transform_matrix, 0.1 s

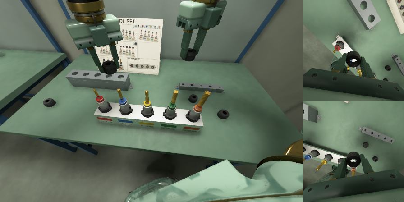R 474 -254 259, 0 0 -100, 13 -99 0, 40. L 515 10 236, 1 0 -100, 22 -98 0, 40. Base. Camera 197 -26 419, 59 -20 -78, -32 -95 0
right matrix: 0.991 0.130 -0.005 0.474 0.130 -0.991 -0.002 -0.254 -0.005 0.001 -1.000 0.259; gripper: 0.040
left matrix: 0.975 0.222 0.006 0.515 0.222 -0.975 0.005 0.010 0.007 -0.003 -1.000 0.236; gripper: 0.040
base: 0.000 0.000 0.000

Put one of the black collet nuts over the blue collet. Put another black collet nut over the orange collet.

right matrix: 0.991 0.130 -0.002 0.473 0.130 -0.991 -0.002 -0.253 -0.002 0.002 -1.000 0.260; gripper: 0.000
left matrix: 0.975 0.222 0.008 0.514 0.222 -0.975 0.004 0.011 0.008 -0.002 -1.000 0.237; gripper: 0.030
base: -0.011 0.022 -0.049
